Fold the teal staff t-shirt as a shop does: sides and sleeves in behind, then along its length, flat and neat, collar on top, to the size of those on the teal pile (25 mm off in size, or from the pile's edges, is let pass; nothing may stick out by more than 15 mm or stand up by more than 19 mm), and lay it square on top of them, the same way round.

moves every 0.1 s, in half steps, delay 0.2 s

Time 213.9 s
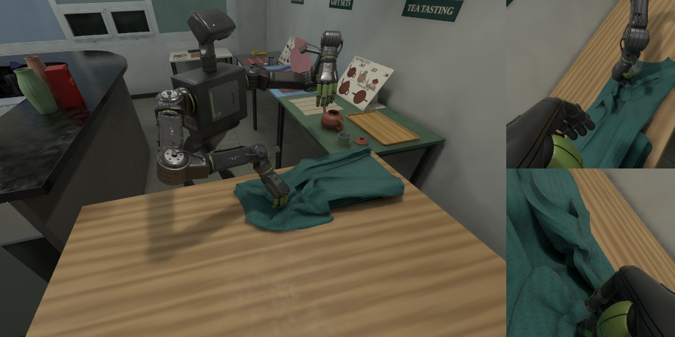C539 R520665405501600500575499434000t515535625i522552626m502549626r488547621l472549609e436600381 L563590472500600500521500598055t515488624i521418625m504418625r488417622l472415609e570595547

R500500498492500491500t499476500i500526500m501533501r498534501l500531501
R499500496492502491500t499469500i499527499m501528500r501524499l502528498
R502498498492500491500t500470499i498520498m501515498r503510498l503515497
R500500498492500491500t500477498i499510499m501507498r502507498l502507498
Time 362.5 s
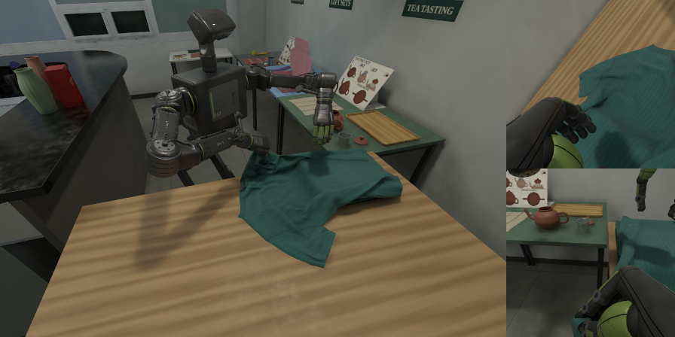C539 R503645470498579561600498507000t513536625i523546624m504549626r487547622l473549609e434593380 L560621451500600500518500598046t515484624i521423625m504423625r488423622l472421609e570597545

R495530519505498503500 L503498508500502500500
R497526515 L501496506
R497514509502500500500 L499498504500502500500
hold
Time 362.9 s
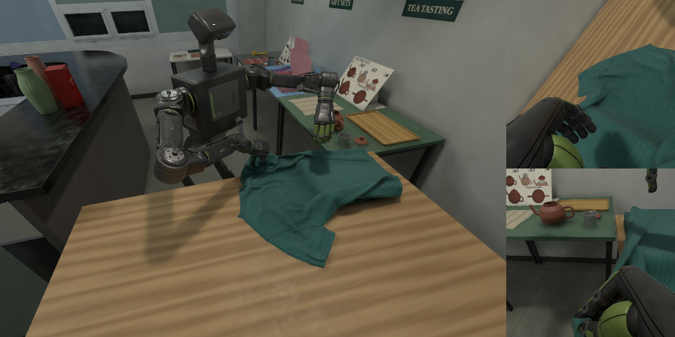C539 R502652475495577564600500508000t513536625i523546624m504549626r487547622l473549609e436601382 L561621452500600500521500598046t515484624i521423625m504423625r488423622l472421609e569597546

hold
L498496500
hold
hold
R496500501
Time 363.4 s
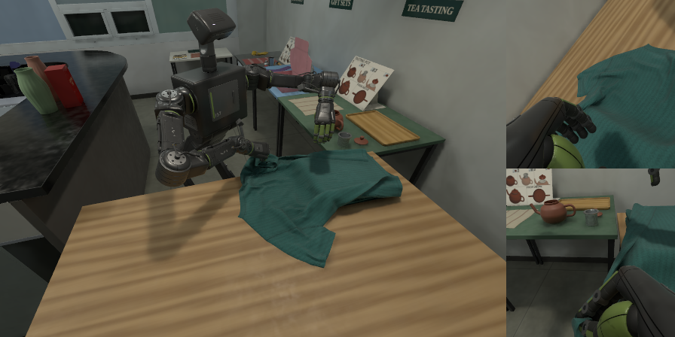C539 R502653476495577564600500508000t513536625i523546624m504549626r487547622l473549609e436602382 L561621453499600500521500598046t515484624i521423625m504423625r488423622l472421609e569597547

R496500499 L496498499
hold
hold
hold
R498500502
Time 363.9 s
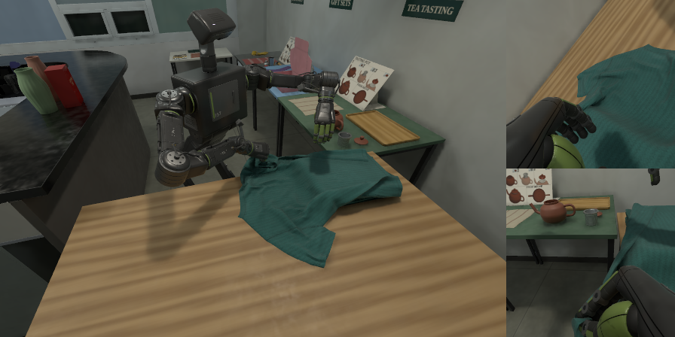C539 R502654475495577564600500508000t513536625i523546624m504549626r487547622l473549609e436602382 L561621452500600500521500598046t515484624i521423625m504423625r488423622l472421609e569597546

R497504505502500502500
R497508507
R497508507502500500500
R495508507502500500500
R495508507502500500500
